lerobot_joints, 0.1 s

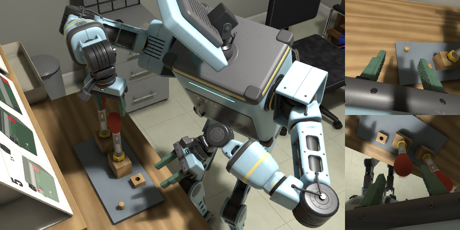R joints -27 140 84 102 -56 104 49, 436 -190 302, -11 -3 -99, 28 -96 0, 66. L joints 104 37 -75 138 -143 73 62, 463 20 171, 64 -52 -57, -63 -78 1, 62. Torso joints 366. Base. Camera 1068 497 1111, -60 -43 -67, -59 81 0
{"right_j1.pos": -26.6, "right_j2.pos": 140.4, "right_j3.pos": 83.7, "right_j4.pos": 102.4, "right_j5.pos": -56.4, "right_j6.pos": 103.8, "right_j7.pos": 48.8, "right_grip.pos": 60, "left_j1.pos": 103.9, "left_j2.pos": 37.1, "left_j3.pos": -75.5, "left_j4.pos": 137.8, "left_j5.pos": -143.0, "left_j6.pos": 73.3, "left_j7.pos": 61.8, "left_grip.pos": 56, "t1.pos": 365.9, "forward.pos": 0.0, "left.pos": 0.0, "turn_left.pos": 0.0}

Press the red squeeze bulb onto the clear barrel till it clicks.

{"right_j1.pos": -20.8, "right_j2.pos": 143.3, "right_j3.pos": 81.1, "right_j4.pos": 96.2, "right_j5.pos": -52.4, "right_j6.pos": 106.3, "right_j7.pos": 45.5, "right_grip.pos": 60, "left_j1.pos": 103.8, "left_j2.pos": 37.1, "left_j3.pos": -75.5, "left_j4.pos": 137.8, "left_j5.pos": -143.0, "left_j6.pos": 73.3, "left_j7.pos": 61.8, "left_grip.pos": 56, "t1.pos": 366.0, "forward.pos": 0.0, "left.pos": 0.0, "turn_left.pos": 0.0}
